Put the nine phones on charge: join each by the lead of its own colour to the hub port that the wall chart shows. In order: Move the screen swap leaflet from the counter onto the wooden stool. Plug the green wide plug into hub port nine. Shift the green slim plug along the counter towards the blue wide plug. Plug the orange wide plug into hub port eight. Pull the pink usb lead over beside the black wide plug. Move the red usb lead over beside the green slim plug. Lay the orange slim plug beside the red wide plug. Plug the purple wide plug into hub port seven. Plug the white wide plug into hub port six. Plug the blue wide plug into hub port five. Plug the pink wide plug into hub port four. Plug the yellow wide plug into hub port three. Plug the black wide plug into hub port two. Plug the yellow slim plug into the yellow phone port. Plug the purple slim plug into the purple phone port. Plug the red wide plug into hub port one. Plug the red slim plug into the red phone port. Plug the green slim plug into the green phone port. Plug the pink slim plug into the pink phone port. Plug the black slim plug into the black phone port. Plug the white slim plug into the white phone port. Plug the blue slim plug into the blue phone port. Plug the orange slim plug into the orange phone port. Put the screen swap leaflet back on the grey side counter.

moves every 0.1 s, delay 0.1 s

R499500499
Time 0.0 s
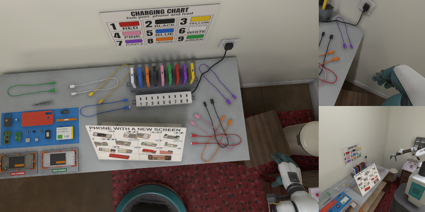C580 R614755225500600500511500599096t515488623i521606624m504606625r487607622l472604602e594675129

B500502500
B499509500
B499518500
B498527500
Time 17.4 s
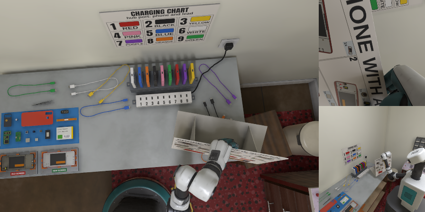C580 R566736247566575504503491600000t516539624i521552625m504552626r487555621l472557609e519766184

R499499498 B512434501
B511435501
B511435500
B511437500
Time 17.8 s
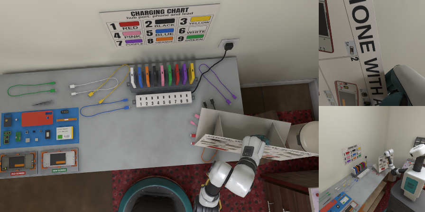C580 R595735250567574505503491600000t516539624i521552625m504552626r487555621l472557609e548766187

B511439501
B511441501
B510443500
B509446500
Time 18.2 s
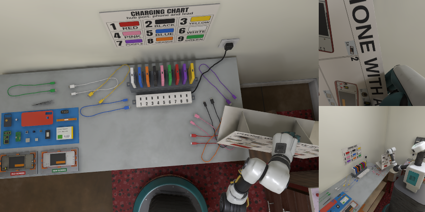C580 R623736252567574505503491600000t516539624i521552625m504552626r487555621l472557608e575766189

B509449501
B508453501
B508456500
B507459500
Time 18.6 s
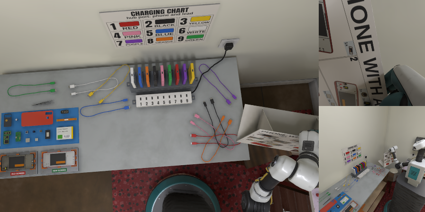C580 R645736254567574505503491600000t516539624i521552625m504552626r487555621l472557609e598766190

B507464500
B506468500
B505473500
B504477501
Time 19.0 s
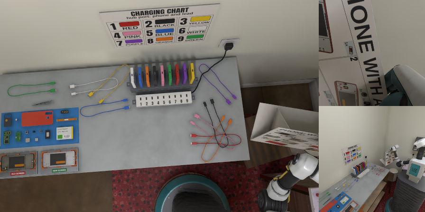C580 R664736255567574505503491600000t516539624i521552625m504552626r487555621l472557608e617766192

B503482500
B502487500
B501492500
hold
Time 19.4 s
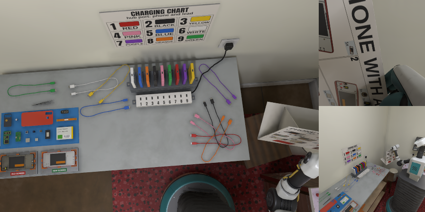C580 R671736256567574505503491600000t516539624i521552625m504552626r487555621l472557608e624766192

hold
hold
R500500498500497500500
R502500498500494500500
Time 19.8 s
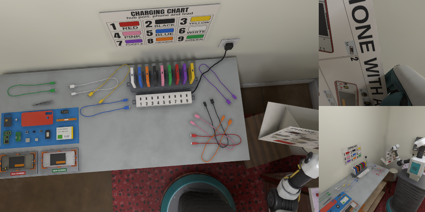C580 R671735256567574505503491600000t516539624i521552625m504552626r487555621l472557608e624766192

R503499497500491500500
R503499497501488500500
R504499496501486500500
R505500496500483500500
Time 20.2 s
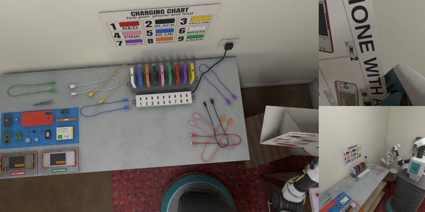C580 R672735255566574513490491599000t516539624i521552625m504552626r487555621l472557608e630768190

R506499496500481500500t500517493
R507499496501479500500
R507499496501478500500
R507500495501477500500
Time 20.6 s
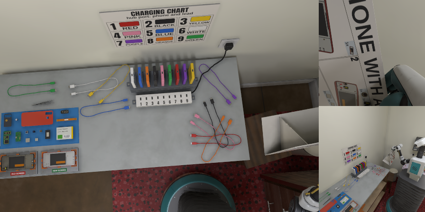C580 R675735255560574530464491593000t515539624i521552625m504552626r487555621l472557609e649768180

R507500496500478500500
R507499496500478501500
R507499496500477501500
R508500496501478501500
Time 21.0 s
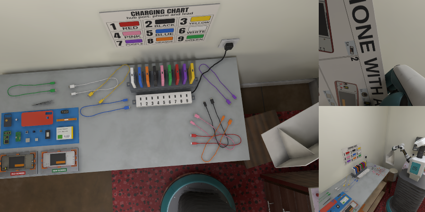C580 R678736254548574547436492577000t515539624i521552625m504552626r487555621l472557608e673759161

R508504497501480501500
R507512498501484501500
R504529499501490501500
R501546500
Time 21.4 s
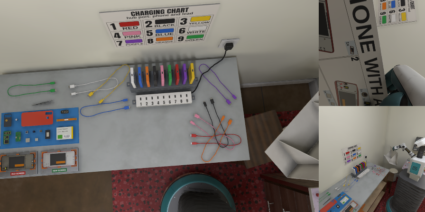C580 R681738253532574559417491556000t515539624i521552625m504552626r487555621l472557608e686746147

R499555500
R499556500
R499557500
R499556499
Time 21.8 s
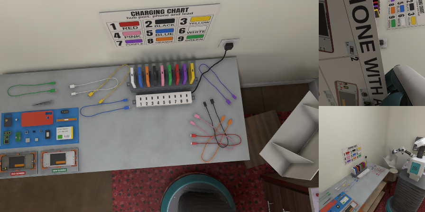C580 R681759253529574560416491553000t515539624i521552625m504552626r487555621l472557608e686750138

R498556499
R498556499
R498556500
R499555500
